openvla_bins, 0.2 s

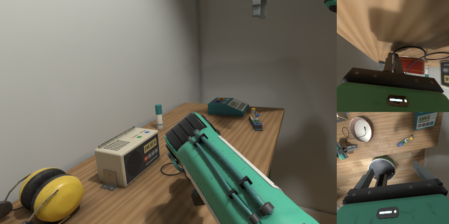R 274 -296 740, 7 96 27, 47 -27 84, 110. L 114 134 605, 36 42 83, -90 -7 42, 5. Camera 325, -7 -96 -27

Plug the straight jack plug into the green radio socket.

128 128 128 128 128 128 255 124 110 123 118 141 138 0
